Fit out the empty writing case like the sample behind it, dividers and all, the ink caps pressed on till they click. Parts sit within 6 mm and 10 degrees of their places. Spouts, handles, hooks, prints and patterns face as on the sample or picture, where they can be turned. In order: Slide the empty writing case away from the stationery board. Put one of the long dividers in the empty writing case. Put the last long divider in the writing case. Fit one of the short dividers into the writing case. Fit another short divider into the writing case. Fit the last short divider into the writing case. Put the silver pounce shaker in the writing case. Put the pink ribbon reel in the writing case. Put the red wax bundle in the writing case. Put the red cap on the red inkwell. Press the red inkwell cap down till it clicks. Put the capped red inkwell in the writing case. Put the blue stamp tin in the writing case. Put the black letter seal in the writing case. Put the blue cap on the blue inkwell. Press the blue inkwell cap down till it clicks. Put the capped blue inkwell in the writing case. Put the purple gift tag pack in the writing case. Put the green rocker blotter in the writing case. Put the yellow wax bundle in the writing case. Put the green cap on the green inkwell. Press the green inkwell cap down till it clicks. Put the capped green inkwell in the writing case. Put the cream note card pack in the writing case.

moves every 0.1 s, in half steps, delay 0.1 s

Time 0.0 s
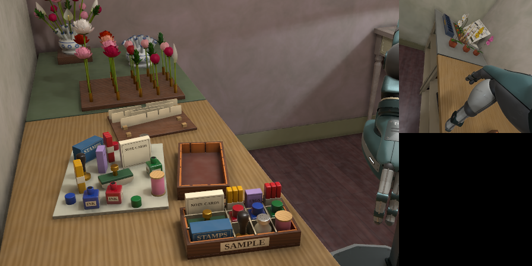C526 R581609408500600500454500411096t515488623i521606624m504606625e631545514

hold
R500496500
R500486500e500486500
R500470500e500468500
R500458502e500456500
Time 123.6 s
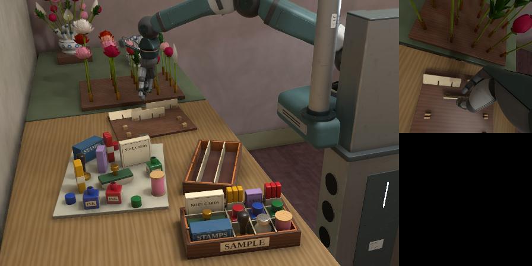C526 R447637612480581445508558581006t515532624i516562625m506544574e538555584

R459508518515472520500
R461506518515472520500
R461506518517472519500
R469514516516476517500
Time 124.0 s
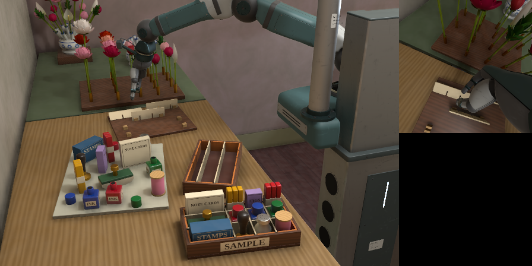C526 R438638617480584450481547586006t515532624i516562625m506544574e537559585

R478520511512484512500
R489514504507492507500
hold
hold
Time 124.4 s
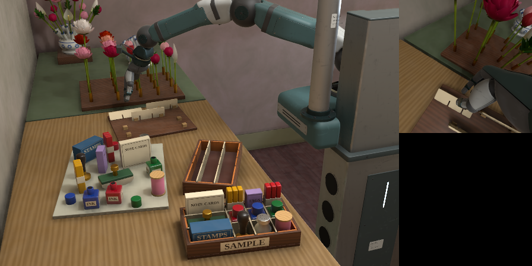C526 R434642619479586454469539587006t515532624i516562625m506544574e536561586

hold
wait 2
R500500498
hold
hold
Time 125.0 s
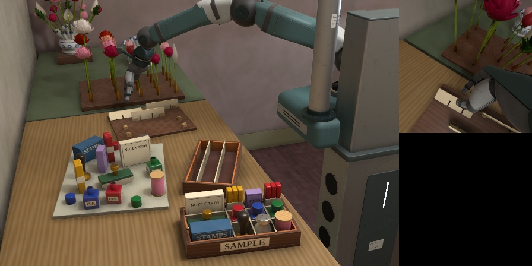C526 R434642619479586454469539587006t515532624i516562625m506544574e536561586

hold
R502520498501500504500
R502540498503502507500
R502542498
R502532500
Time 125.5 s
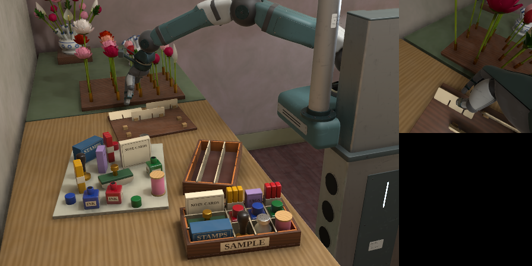C526 R434647618476586455468537587006t515532624i516562625m506544574e536561586

R503518496500500500500
R503510492
R503506490
R503506490
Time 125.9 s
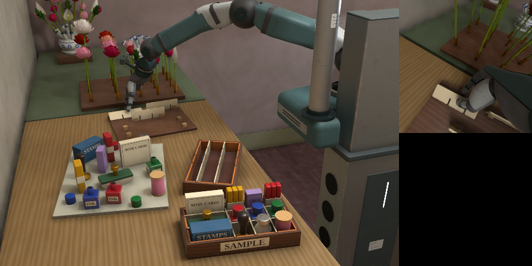C526 R435651617476586454468537587006t515532624i516562625m506544574e536562585

R503506490
R503506490500500502500
hold
hold
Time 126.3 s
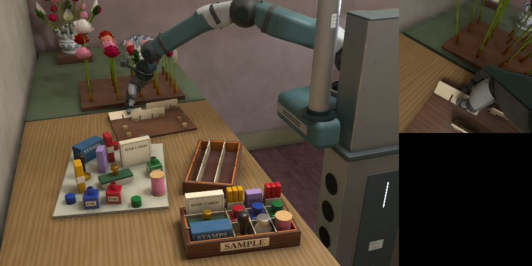C526 R435652615475585454468537587006t515532624i516562625m506544574e536561585

hold
Rt500504500i500497500
hold
Rt500504500i500496500
Rt500504500i500496500
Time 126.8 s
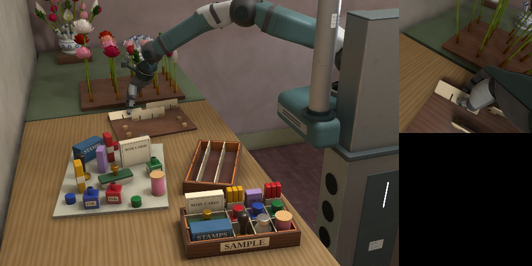C526 R436652615475585454468537587001t515535624i516559625m506543574e536561585

Rt500504500i500496500
Rt500504500i500496500
Rt500499500
Rt500503499i500497499m500500499
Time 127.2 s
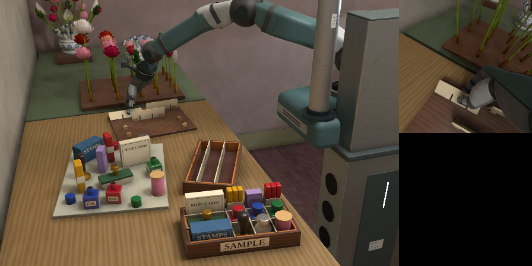C526 R436652615475585454468537587000t515537625i516556626m506543574e536561585

Rt501507497i501494497m500500497
Rt501511496i501492496
Ri501493497m500500497
Rm500500497
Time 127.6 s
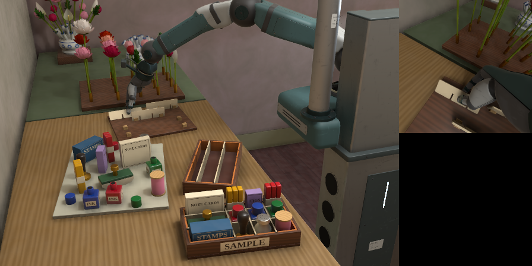C526 R436652615475585454468537587000t515539624i516554624m506544571e536561585

Rm500500497
Rm500500497
Ri501493498m500500497
R502494500
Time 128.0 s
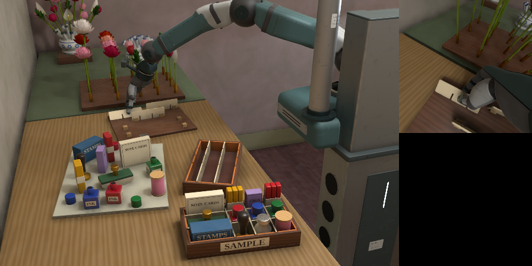C526 R436652615475585454468537587000t515539623i516554624m506544568e536561585

R502482500m500500497
R500470500
R500460500m500500497
R500452500
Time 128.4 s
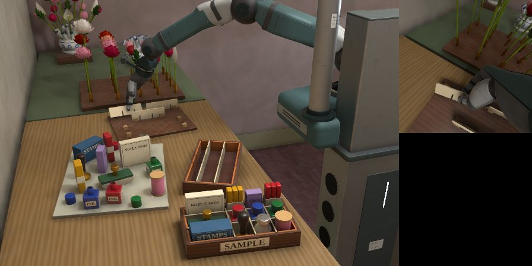C526 R436646615475585454468537587000t515539623i517553624m506544565e537557584

R500448500
R500460500m500501499
R500482500
R500496500
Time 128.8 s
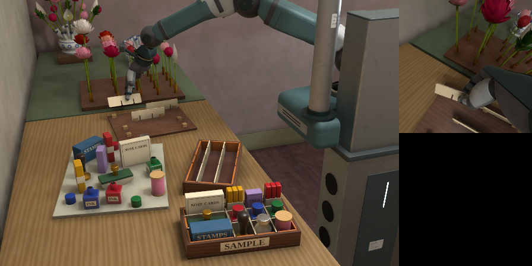C526 R436639615475585454468537587000t515539623i517553624m506545563e538554584

hold
hold
R504480484500498500500
R511462467500496500500t503509497
R520466436500492500500
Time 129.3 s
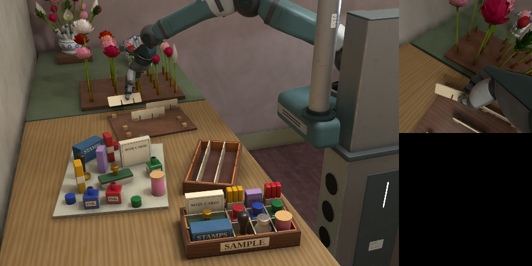C526 R436636613475585454467537587000t515539623i517553624m506545563e540549582

R526480411500488500500
R528490397500486498500
R530490395500484498500
R530490393500484498500
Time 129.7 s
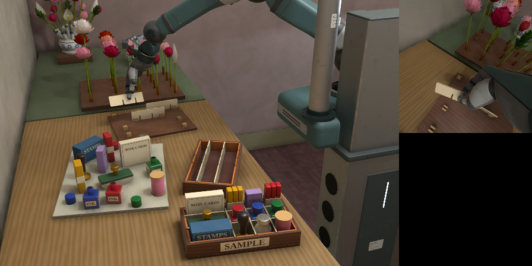C526 R442632594480585452460537584000t515539623i517553624m506545563e544538573

R530490391500484500500
R528492391500484500500
R528492393500482498500
R528492393500482498500
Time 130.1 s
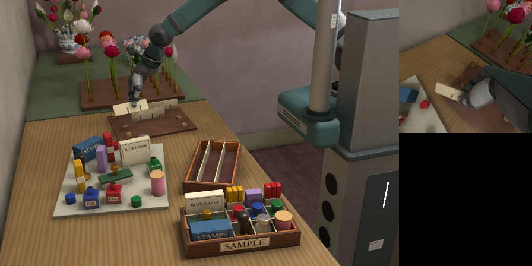C526 R448630572486585450450537578000t515539623i517553624m506545563e549530563

R528490391500482500500
R530490391500482500500
R530490391500480500500
R528492391500480498500
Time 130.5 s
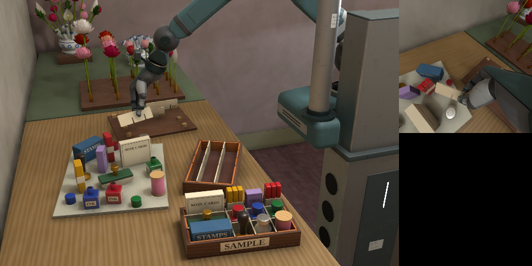C526 R455628549493585448439537570000t515539623i517553624m506545563e554525555

R528490391500480498500
R531490389500480500500
R531490389500480500500
R531492389500480500500
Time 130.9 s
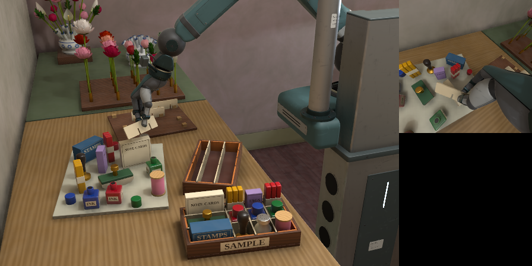C526 R461626526501585448429537560000t515539623i517553624m506545563e557523547

R528492391500480500500
R528490395500480500500
R527490403500482500500
R524492419500484500500
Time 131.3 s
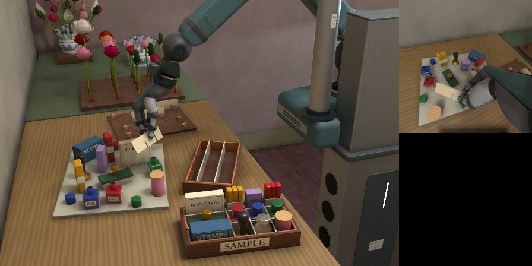C526 R467624504509585449421537549000t515539623i517553624m506545563e560522539

R518496436500488500500
R510498463
R504498484
hold
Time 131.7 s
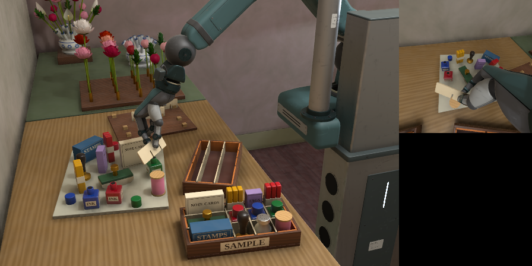C526 R470624493513585450418537543000t515539623i517553624m506545563e560523536

R502500498500500500500
hold
hold
B502500500
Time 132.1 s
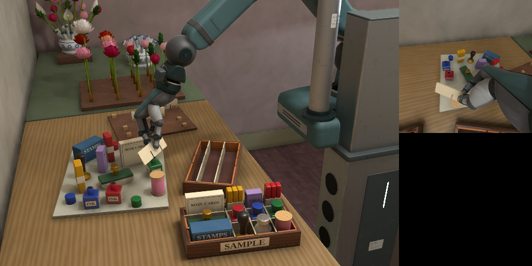C526 R470624493513585449418538543000t515539623i517553624m506545563e560523536

B507500500
B516500500
B525500500
R499498504 B533500499
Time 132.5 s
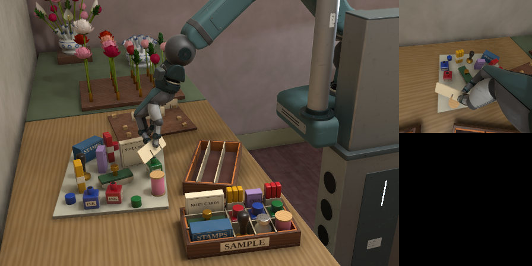C526 R469624497513585450418538543000t515539623i517553624m506545563e558523542

B539500499
B546500499
B553500499
R500500502 B559500498
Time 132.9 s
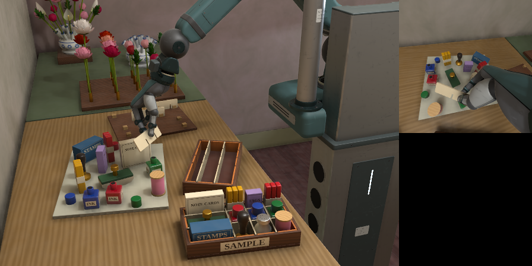C526 R464623515512585450418538543000t515539623i517553624m506545563e553523561

B563500498
B566500498
B568500498
B571500498
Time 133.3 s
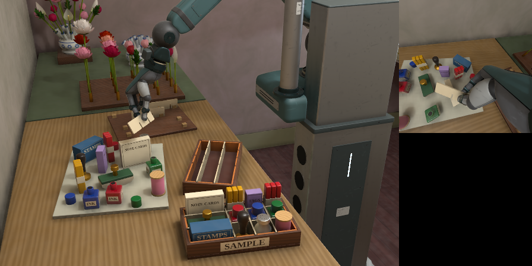C526 R457623542512585449418538544000t515539623i517553624m506545563e546523588

B572500498
B571500498
B569500497
B567500498
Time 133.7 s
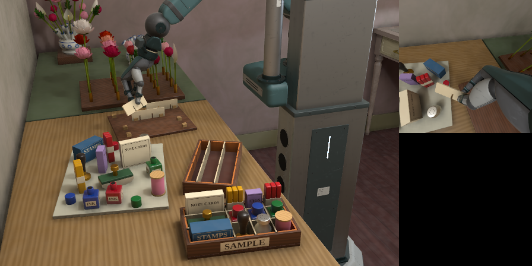C526 R449623573512585449419538544000t515539623i517553624m506545563e538523618

B564500498
B560500498
B555500498
B549500499
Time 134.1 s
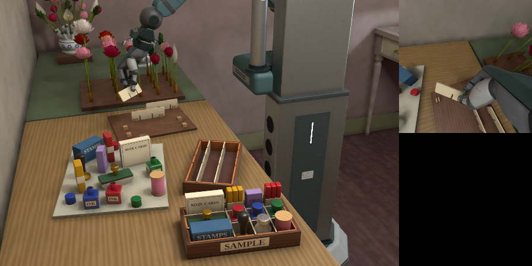C526 R442623600512585449419538545000t515539623i517553624m506545563e531523644

B542500499
B534500499
B526500499
B518500499
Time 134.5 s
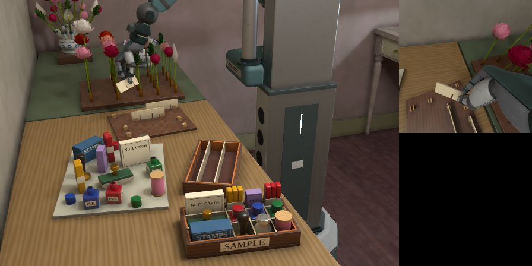C526 R437623617512585449419538545000t515539623i517553624m506545563e528523659

B511500500
Rt504509497i501495498 B504500502
B500500508
B499500517
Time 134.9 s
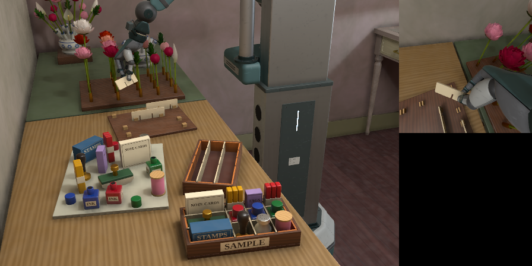C526 R436623621512585449419538545000t516539623i517553624m506545563e527523661

B500500527
R500500500 B500500537
B500500545
R503500496 B500500552
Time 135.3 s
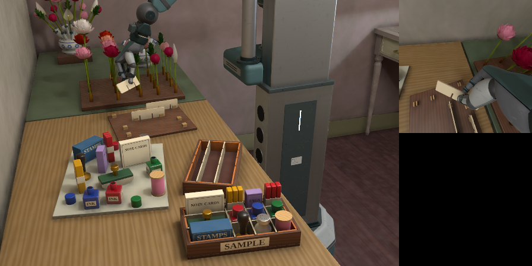C526 R441623608516585450415538537000t516539623i517553624m506545563e527523656

B500500559
B500500566
B500500571
B500500575
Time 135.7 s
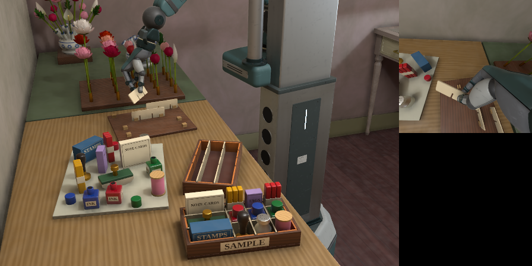C526 R454624583525585454410538521000t516539623i517553624m506545563e530523645

B500500579
B500500581
B500500582
B500500582
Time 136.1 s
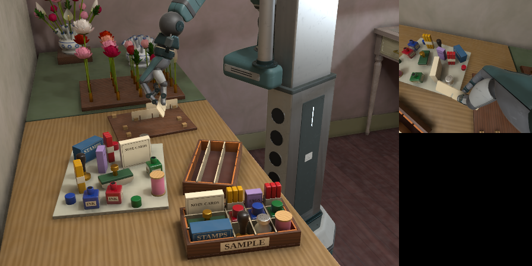C526 R476624555535585461407538499000t516539623i517553624m506545563e536523634

B500500581
B500500579
B500500575
B500500571
